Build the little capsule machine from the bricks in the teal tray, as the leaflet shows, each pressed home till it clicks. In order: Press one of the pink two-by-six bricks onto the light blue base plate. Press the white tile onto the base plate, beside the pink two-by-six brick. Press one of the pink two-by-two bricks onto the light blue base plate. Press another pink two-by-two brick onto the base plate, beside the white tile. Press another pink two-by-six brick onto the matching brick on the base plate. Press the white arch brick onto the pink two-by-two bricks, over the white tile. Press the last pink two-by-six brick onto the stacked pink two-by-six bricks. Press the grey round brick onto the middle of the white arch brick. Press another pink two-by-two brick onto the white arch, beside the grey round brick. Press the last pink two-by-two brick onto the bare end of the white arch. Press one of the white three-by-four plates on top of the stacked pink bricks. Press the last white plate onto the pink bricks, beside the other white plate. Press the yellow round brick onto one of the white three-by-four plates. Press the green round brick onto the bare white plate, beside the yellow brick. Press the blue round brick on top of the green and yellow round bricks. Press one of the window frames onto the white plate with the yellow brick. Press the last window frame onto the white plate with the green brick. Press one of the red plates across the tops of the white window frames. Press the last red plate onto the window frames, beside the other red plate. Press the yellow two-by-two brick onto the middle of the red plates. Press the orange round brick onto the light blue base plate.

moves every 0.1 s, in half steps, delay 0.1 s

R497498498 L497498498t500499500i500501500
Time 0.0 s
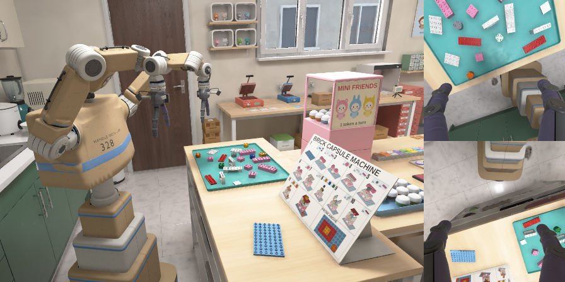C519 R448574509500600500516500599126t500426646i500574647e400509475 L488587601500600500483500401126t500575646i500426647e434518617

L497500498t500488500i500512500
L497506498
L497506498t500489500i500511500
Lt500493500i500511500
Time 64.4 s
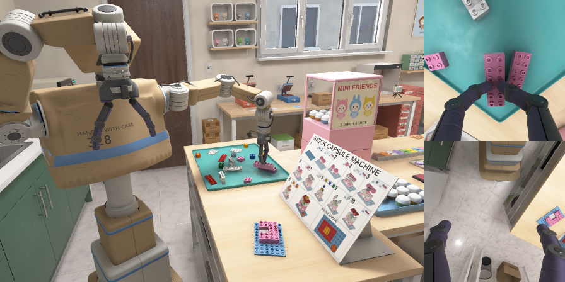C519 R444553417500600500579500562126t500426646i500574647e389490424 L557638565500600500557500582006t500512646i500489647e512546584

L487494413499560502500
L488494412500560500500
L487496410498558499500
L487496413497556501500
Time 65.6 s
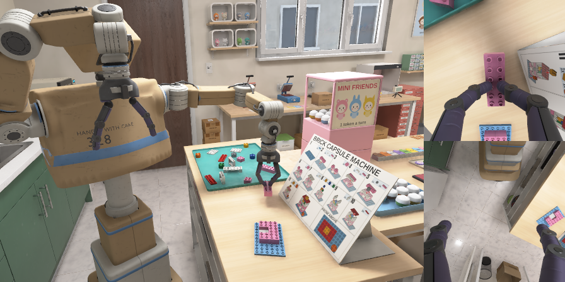C519 R444553417500600500579500562126t500426646i500574647e389490424 L551637505499600500599501486006t500512646i500489647e531552551

L486494405e512474406
L487494406e506472404
L488494409e496478404
L485494409e489486404
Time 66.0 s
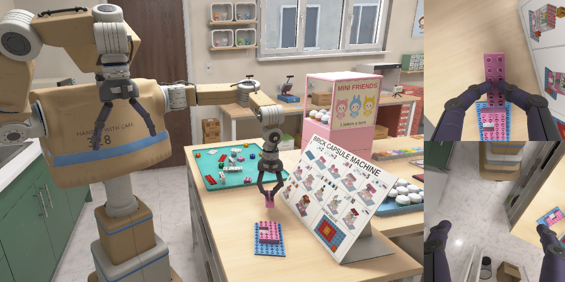C519 R444553417500600500579500562126t500426646i500574647e389490424 L549637482499600500599501486006t500512646i500489647e534545526

L486494408
L486496408
L485496409
L487498420t500492496i500512494
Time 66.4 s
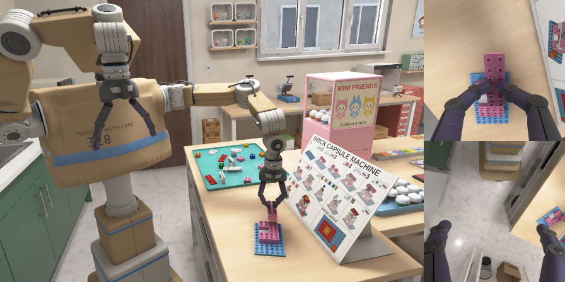C519 R444553417500600500579500562126t500426646i500574647e389490424 L547636461499600500599501486006t500512646i500489647e529545505

L488504436t500493497i500511495
L492508458
L493510478
L494506491
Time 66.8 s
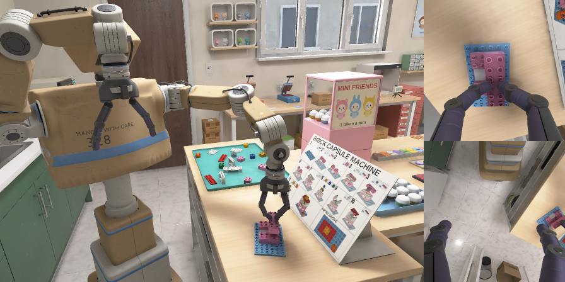C519 R444553417500600500579500562126t500426646i500574647e389490424 L545638449499600500599501486006t500512646i500489647e523548494

L497500498
hold
hold
hold
hold
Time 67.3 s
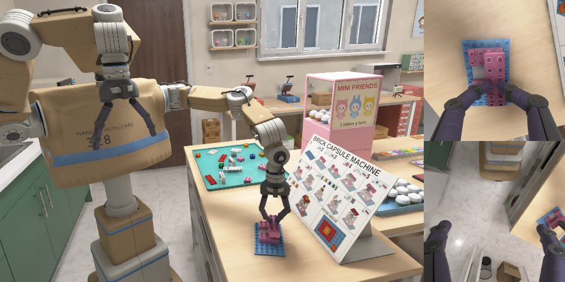C519 R444553417500600500579500562126t500426646i500574647e389490424 L545639448499600500599501486006t500512646i500489647e523548493

L497496505
hold
L497496505
hold
hold
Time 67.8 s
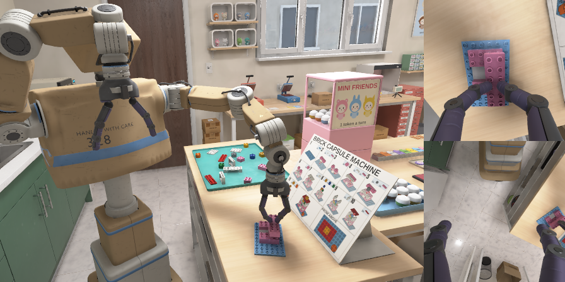C519 R444553417500600500579500562126t500426646i500574647e389490424 L545639449499600500599500486006t500512646i500489647e523548494

L494502505501500498500
L494506508
L495504507499500497500
L497502505
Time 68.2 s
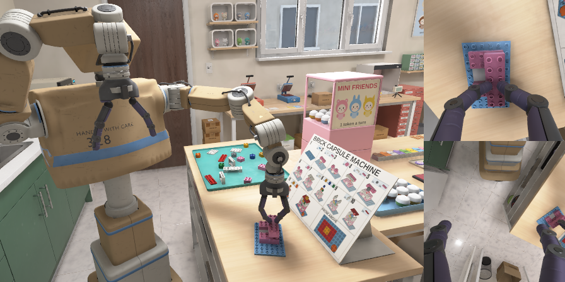C519 R444553417500600500579500562126t500426646i500574647e389490424 L545640449500600500599500486006t500512646i500489647e523549494

L495504504
L496504502
L496506502
L496510502
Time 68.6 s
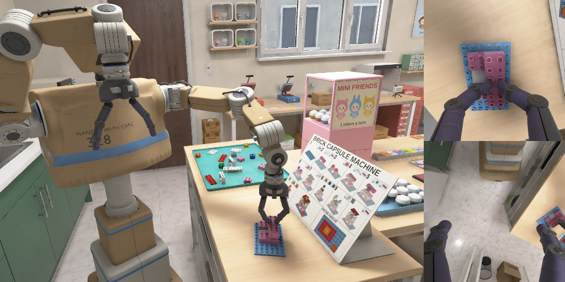C519 R444553417500600500579500562126t500426646i500574647e389490424 L545641449501600500599499486006t500512646i500489647e524550495

L496522502t500491496i500513494
L496530502t500489495i500516493
L496530502t500488495i500518492
Lt500486494i500520491
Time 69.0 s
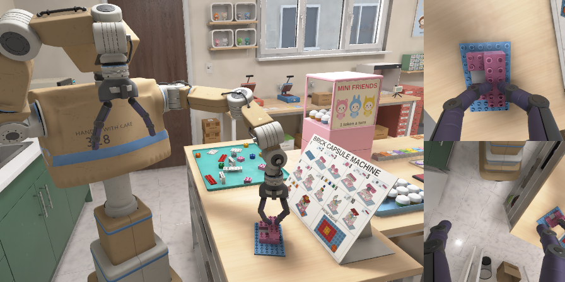C519 R443553418500600500579500562126t500426646i500574647e389490424 L545643449501600499599498486006t500512646i500489646e523551494

Lt500485494i500522490
Li500523490
hold
L496520502t500489496i500517493
L496516502t500498499i500506498
L496508502t500503501i500497501
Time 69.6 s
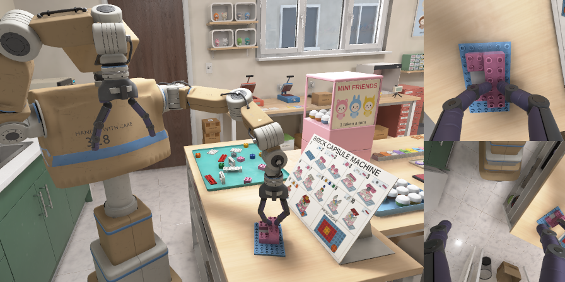C519 R443553417500600500579500562126t500426646i500574647e389490424 L545643449501600500599499486007t500512645i500488646e523551494

L495496504500500500500t500505501i500496501
L494478508i500495501
L492462521500496500500t500507501i500494501
L486464556500486500500t500504500i500497500
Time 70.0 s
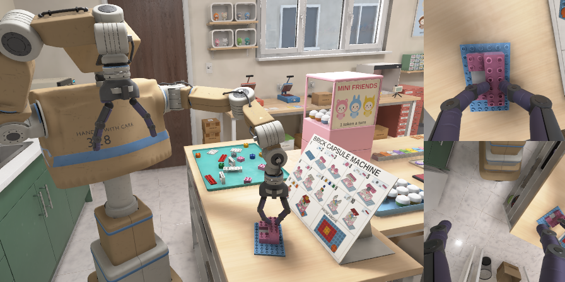C519 R444553417500600500579500562126t500426646i500574647e389490424 L545640450501600500599499486015t500516646i500485646e524550496

L480478588500476500500t500501500i500499500
L476492608500468500500e535484604
L474498618500462500500e527486611
L472500622501456503500e514496610
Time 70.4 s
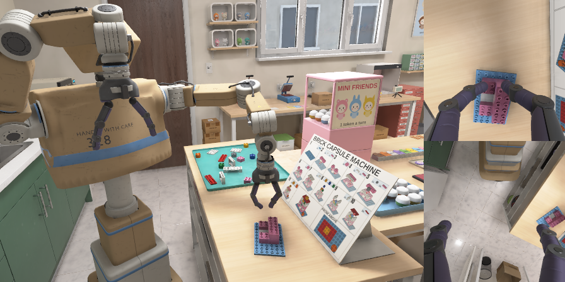C519 R444553418500600500579500562126t500426646i500574647e389490424 L541637473503600499600497509019t500518646i500483646e533545521

L472502624502452504500e506506611
L474502621501452503500
L474502621502450501500
L474500621502448501500
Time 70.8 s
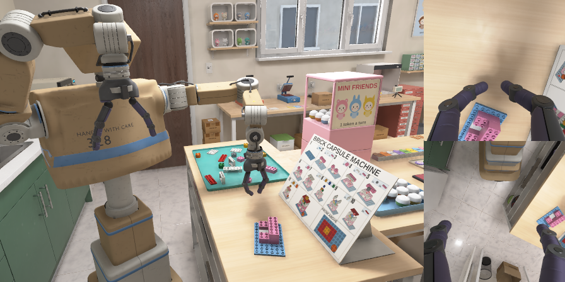C519 R444553417500600500579500562126t500426646i500574647e389490424 L535638499502600500590498544018t500518646i500483646e532547547

L474500618501448503500
L474502618501448503500
L474502618502450501500
L475502617502450501500
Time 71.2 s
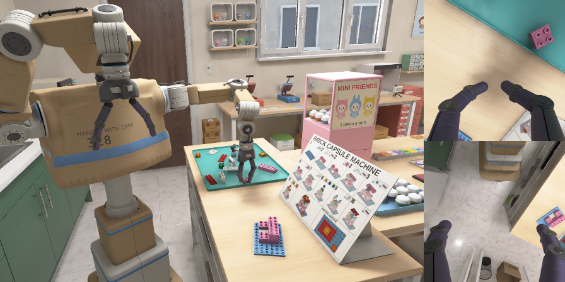C519 R444553417500600500579500562126t500426646i500574647e389490424 L531638522501600500569500572018t500518646i500483646e525550567

L474502614501450503500e422502594
Re504502501 L474502618501452503500e415478584
L475500619502454501500e415452570
L476498622503456499500e412452560
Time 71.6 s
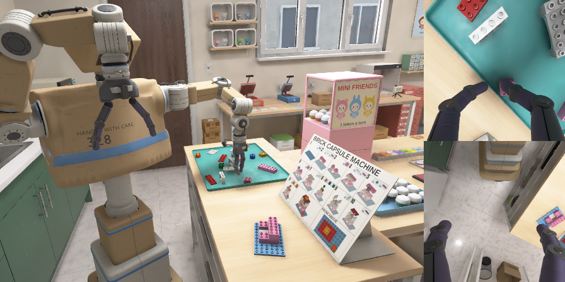C519 R444553417500600500579500562126t500426646i500574647e389490424 L525640548499600500538501592018t500518646i500483646e507550589

L476498615501460498500
L477500606500466500500
L481500584500474500500
L486500559501482498500
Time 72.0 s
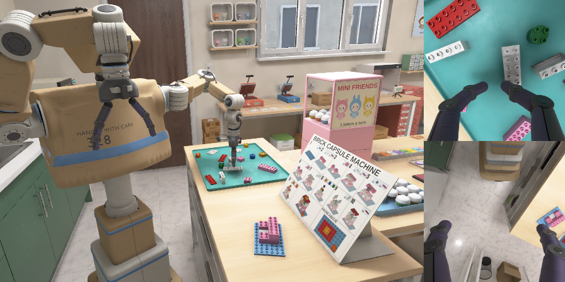C519 R444553417500600500579500562126t500426646i500574647e389490424 L521640571499600500511500599018t500518646i500483646e488541600

L489498536501490498500
L496496517
hold
L498498499
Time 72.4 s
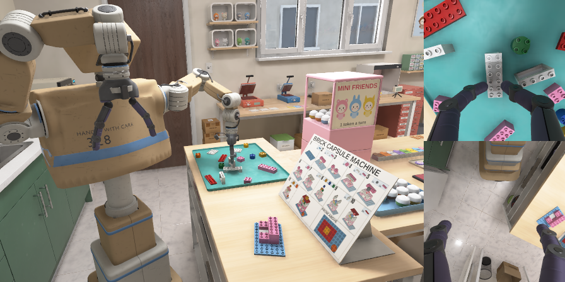C519 R444553417500600500579500562126t500426646i500574647e389490424 L520640578500600500504500600018t500518646i500483646e481540602

hold
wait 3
L497498498
hold
L498496499
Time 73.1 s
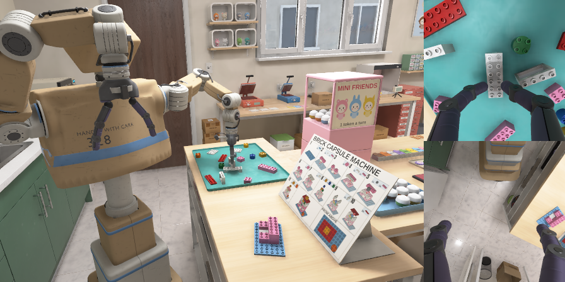C519 R444553417500600500579500562126t500426646i500574647e389490424 L520640578500600500504500600018t500518646i500483646e482540602

hold
hold
L500512500
L500526500
L500528500
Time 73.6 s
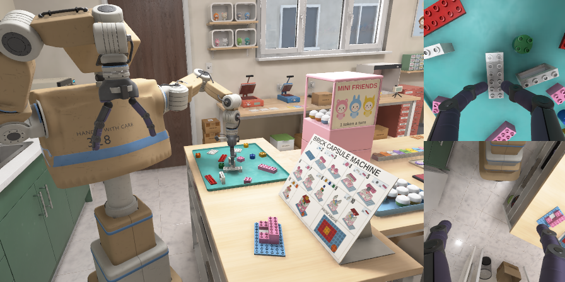C519 R444553417500600500579500562126t500426646i500574647e389490424 L520643578500600500504500600018t500518646i500483646e483541601

L498522499t500495500i500505500e508520498
L497514501500498500500
L496506502t500495500i500505500
L497502501t500495500i500505500
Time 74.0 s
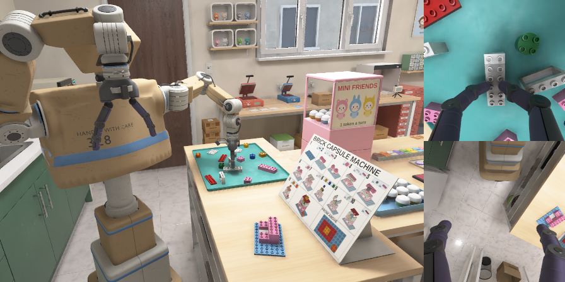C519 R444553417500600500579500562126t500426646i500574647e389490424 L520647578500600500504500600009t500513646i500487646e484544601

Lt500495500i500505500
Lt500495500i500502500
Lt500495497i500508496
Lt500490494i500516492
Lt500485492i500523488
L498494499
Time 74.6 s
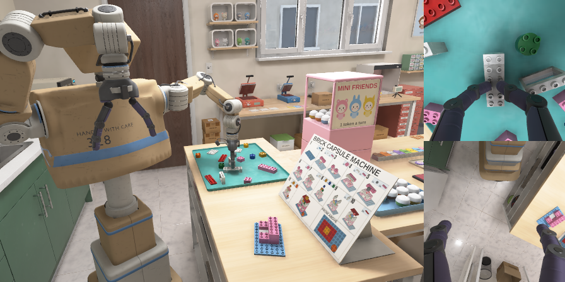C519 R444553417500600500579500562126t500426646i500574647e389490424 L520648578500600500504500600006t500511646i500488647e484544601

L499484497
L505472493500502500500
L524468476500508500500
L546472454500516500500
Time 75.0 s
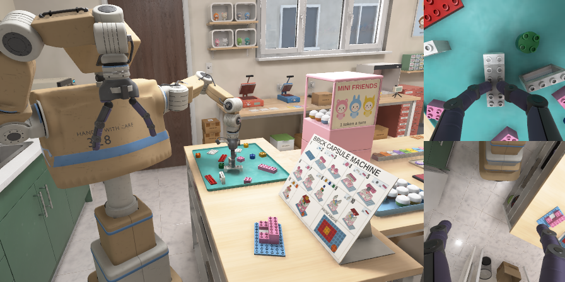C519 R444553417500600500579500562126t500426646i500574647e389490424 L521645577500600500504500600006t500511646i500488647e484543601

L560482442500522500500
L564488440500524500500
L566490436500528500500e574516457
L562490436500530500500e568520455
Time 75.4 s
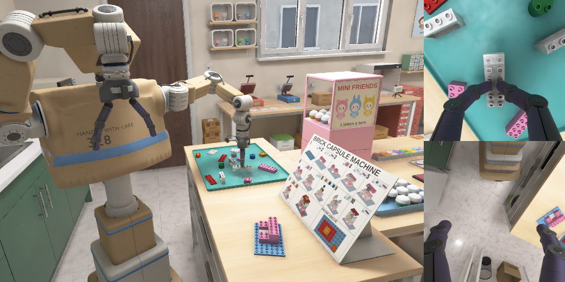C519 R444553417500600500579500562126t500426646i500574647e389490424 L535641564499600500522500598006t500511646i500488647e502544592

L555490428501532498500e567518446
L548490424501532498500
L540490418498534499500
L529490413498534499500
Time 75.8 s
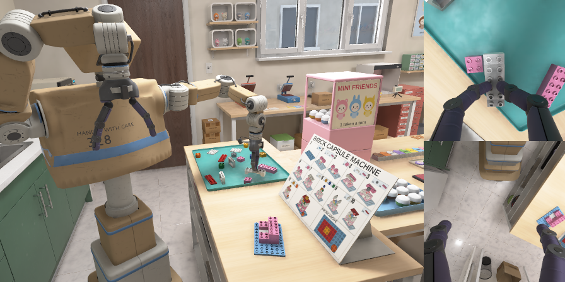C519 R444553417500600500579500562126t500426646i500574647e389490424 L547640550499600500542500591006t500511646i500488647e512547584

L516488411501534498500
L508488411501536498500
L501488408500538500500
L492490409500536500500
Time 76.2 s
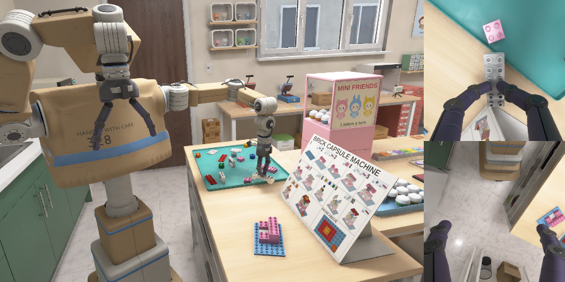C519 R444553417500600500579500562126t500426646i500574647e389490424 L552638531499600500565500576006t500511646i500488647e523550570

L486490408498538499500
L482490407498538499500e529498430
L478490409500536500500e528488422
L478488412500536500500e520482422
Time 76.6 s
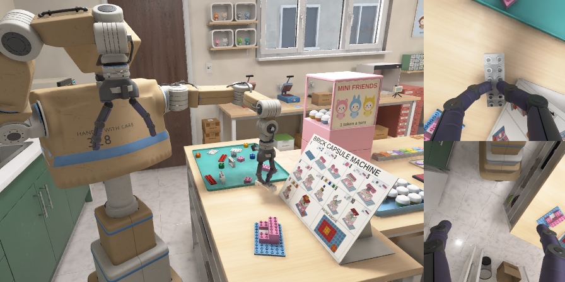C519 R444553417500600500579500562126t500426646i500574647e389490424 L549636508500600500585500552006t500511646i500488647e531551552

L475488410500536500500e517478417
L475488410498534499500e511470415
Re504500505 L475488410498534499500e505466409
L478490412500534500500e497470406
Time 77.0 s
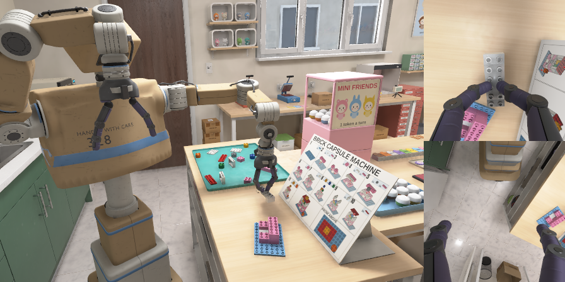C519 R444553417500600500579500562126t500426646i500574647e389490423 L546635490500600500595500531006t500511646i500488647e534546538

L478488412500532500500
L477486411498530499500
L476490412498528499500
L476492415500526500500
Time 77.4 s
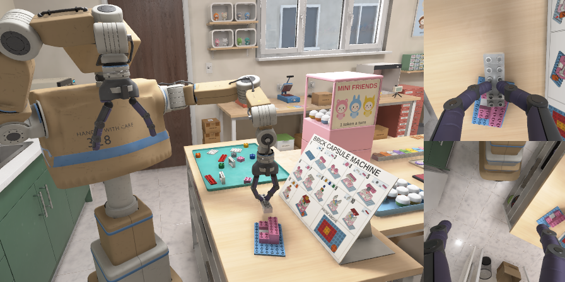C519 R444553417500600500579500562126t500426646i500574647e388490424 L541633468500600501600500504006t500511646i500488647e531541514

L479494422500522500500
L481500436498518499500
L487506459498512499500
L492510480498508499500
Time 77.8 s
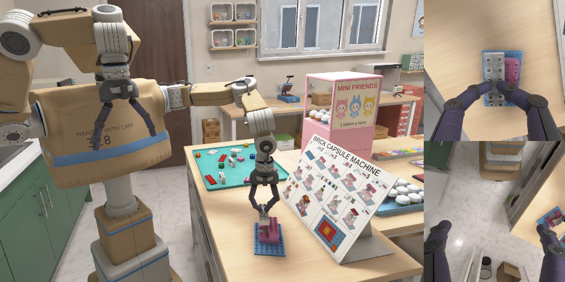C519 R444553417500600500579500562126t500426646i500574647e388490424 L537633452500600501599500488006t500511646i500488647e526542500

L494506491
hold
L497496501
hold
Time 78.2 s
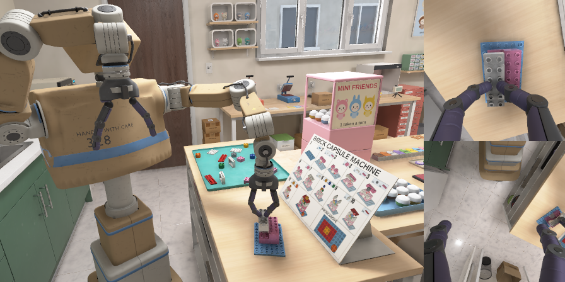C519 R444553417500600500579500562126t500426646i500574647e388490424 L537635450500600500599500486006t500511646i500488647e526543499

L497498501
L498506503
L498516503
L499522502
L500520500500500500500
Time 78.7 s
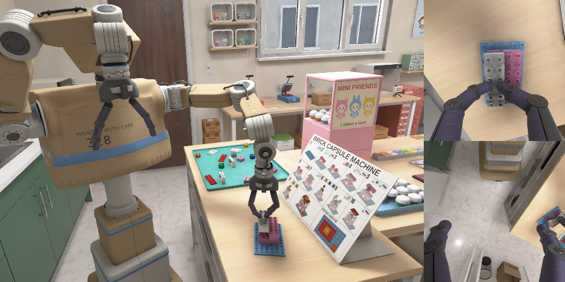C519 R444553417500600500579500562126t500426646i500574647e388490424 L537637451500600500599500486006t500511646i500488647e526545498

L500514500
L499508502
L497504501
L496506502
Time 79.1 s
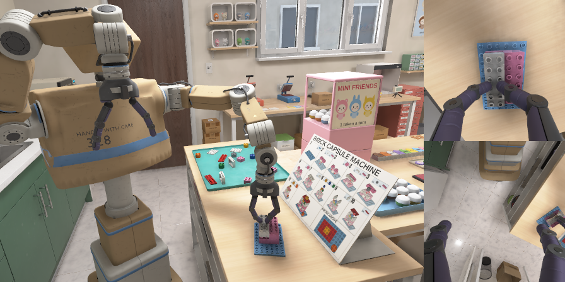C519 R444553417500600500579500562126t500426646i500574647e388490424 L538641450500600500599500486006t500511646i500488647e525547497

L496514502
L496522502
L496520502
hold
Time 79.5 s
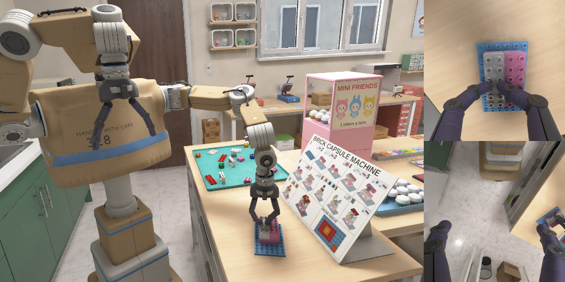C519 R444553417500600500579500562126t500426646i500574647e388490424 L538642450500600500599500486006t500511646i500488647e525548497

hold
hold
L496514502t500485493
L496510502t500490495i500517492
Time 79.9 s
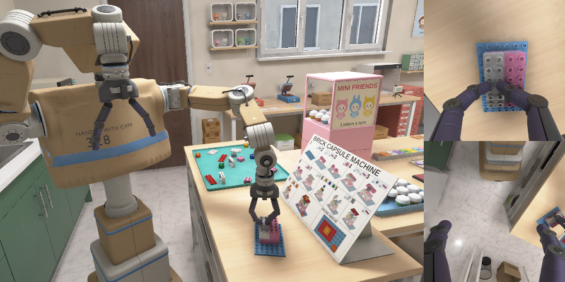C519 R444553417500600500579500562126t500426646i500574647e389490424 L538643450500600500599500486006t500511646i500488646e525548497

L496504502t500498498i500506497
L498494503t500504500i500498500
L500476510t500505501i500496501
L503460524498498499500t500507502i500494501
L508466559498490499500t500504501e525474559
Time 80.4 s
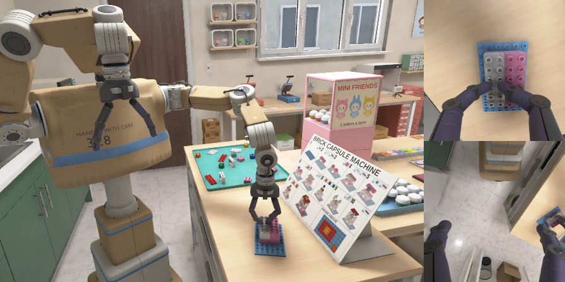C519 R444553417500600500579500562126t500426646i500574647e389490424 L538641451500600500599500486010t500514645i500487646e526547498

L516482596500484500500t500502500
L523494618502478501500i500499500
L526498628502474501500
L525500629502472501500
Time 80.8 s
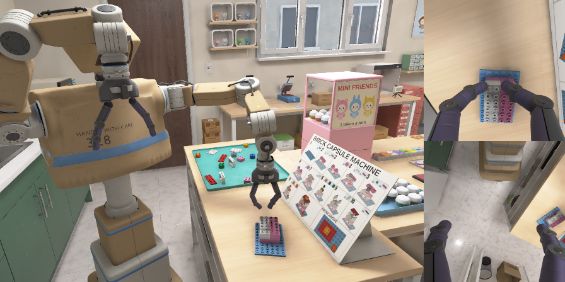C519 R444553418500600500579500562126t500426646i500574647e388490424 L543637473500600500600500499019t500518646i500482647e533544524

L525500632502470501500
L525500629500468500500
L524502626500468500500
L525502629502466501500
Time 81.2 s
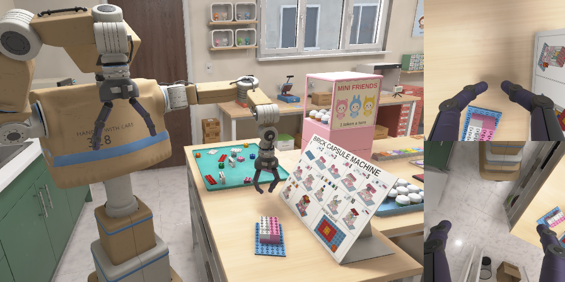C519 R444553417500600500579500562126t500426646i500574647e388490424 L549638501500600499597500522019t500518646i500482647e532546550

L526500628502466501500
L524500626503468499500
L524500626501468498500
L526500630501468498500
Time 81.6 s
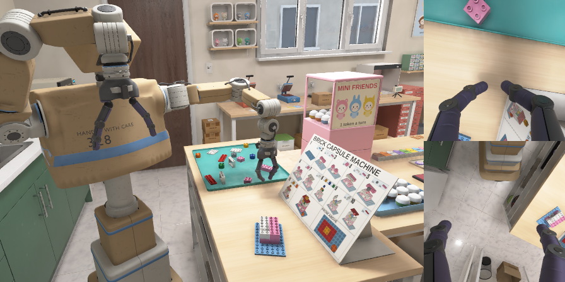C519 R444553417500600500579500562126t500426646i500574647e388490424 L555639529500600500589500546019t500518646i500482647e523550571

L526502628502470501500
L524502626502470501500
L525500622501474498500
L523500611502478497500
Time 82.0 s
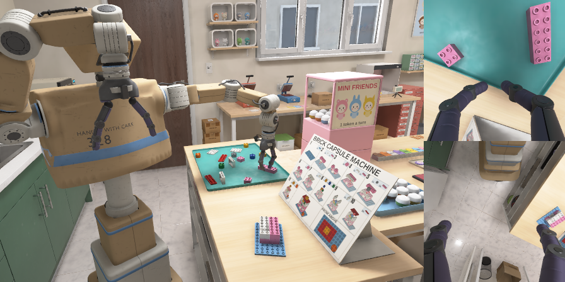C519 R444553417500600500579500562126t500426646i500574647e388490424 L560639554499600499577502563019t500518646i500482647e517552579

L519498596502482497500
L514498568503488499500
L509498540503494499500
L503496517501498498500
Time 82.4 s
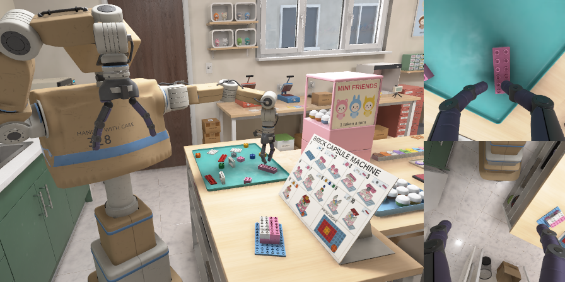C519 R444553417500600500579500562126t500426646i500574647e388490424 L564640575499600499568501573019t500518646i500482647e515552581

hold
L497496501501500498500
hold
L497498498
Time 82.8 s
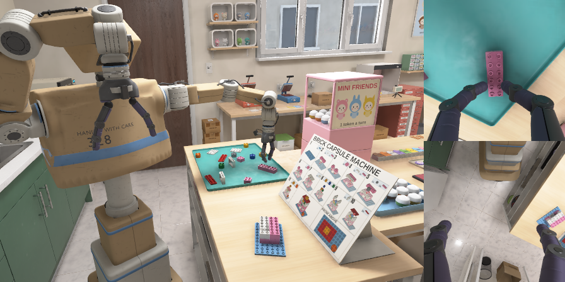C519 R444553417500600500579500562126t500426646i500574647e388490424 L565640577500600500567500574019t500518646i500482647e515551581

L497510498
L497524501
L497526501
L497522501t500495500i500506500
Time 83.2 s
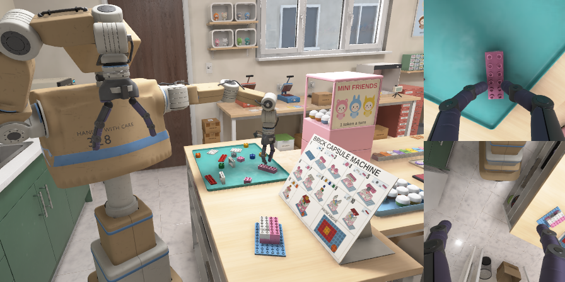C519 R444553417500600500579500562126t500426646i500574647e388490424 L565643577500600500567500574019t500518646i500482647e516552580

L496514499
L496506499t500495500i500506500
Lt500495500i500506500
Lt500495500i500506500
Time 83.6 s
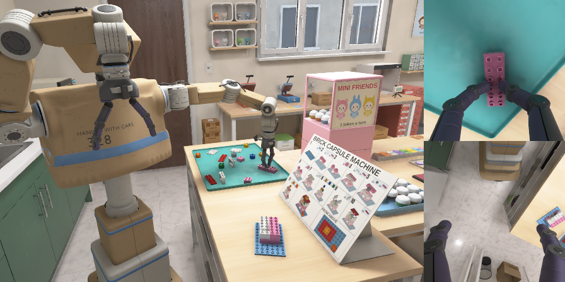C519 R444553417500600500579500562126t500426646i500574647e388490424 L565648577500600500567500574008t500513646i500488647e517552579

Lt500494500i500502499
Lt500496498i500507497
Lt500491495i500515493
Lt500486492i500524488
L496496499t500490495i500518492
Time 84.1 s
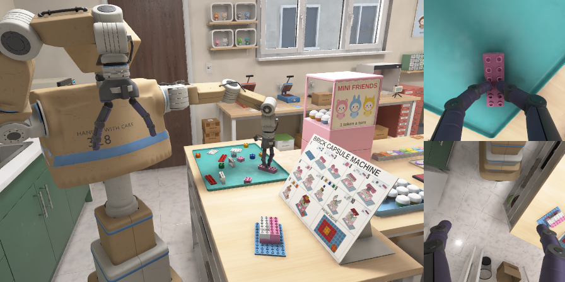C519 R444553417500600500579500562126t500426646i500574647e388490424 L565648577500600500567500574006t500511647i500488648e517552579

L495484497t500492497i500513495
L494472488
L485468463500506500500
L476470437500510500500t500492496i500514493
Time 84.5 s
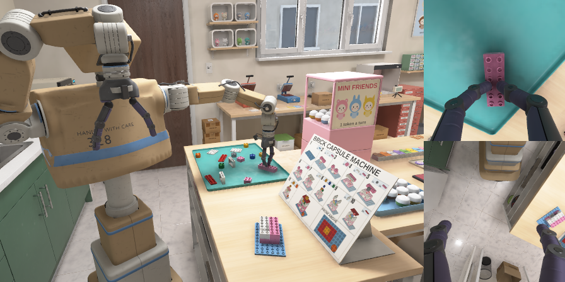C519 R444553417500600500579500562126t500426646i500574647e388490424 L564644575500600500568500574006t500511646i500489648e515552581

L472478422500514500500
L469486415500516500500t500490495i500516492
L468488409499518502500t500488495i500518492
L468488409499520502500t500486494i500520490
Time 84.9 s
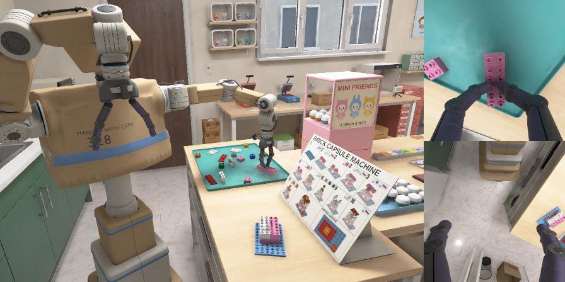C519 R444553417500600500579500562126t500426646i500574647e388490424 L560641560501600501574499567006t500512646i500489647e515551581

L468488412499520502500t500485493i500522489
L468488412499520502500t500484492i500525487
L471490412499522502500t500488495i500518492
L474490411500522500500t500492497i500513495
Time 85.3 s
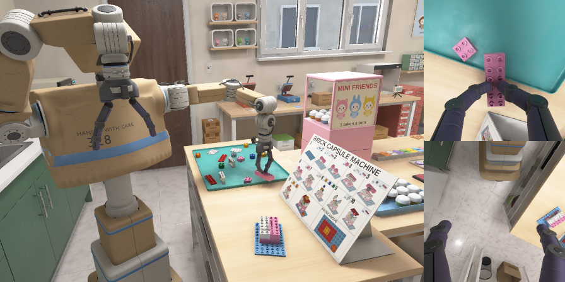C519 R444553417500600500579500562126t500426646i500574647e388490424 L553639538500600501585499553006t500512646i500489647e521550573

L475488410498522499500
L478488409497522501500
L481488409499524502500
L482488407499524502500
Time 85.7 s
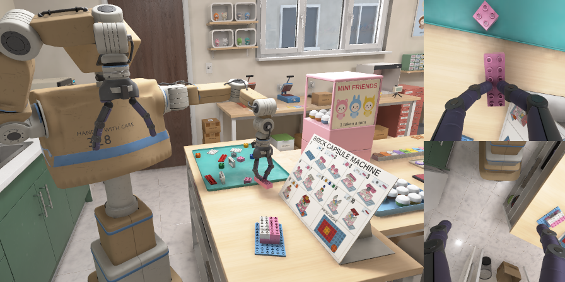C519 R444553417500600500579500562126t500426646i500574647e388490424 L549637521501600500592499540006t500512646i500489648e526549564

L485490409500524500500
L486490408500524500500e521484414
L487488406497522501500e516470411
Re505504506 L492486407497522501500e511472408
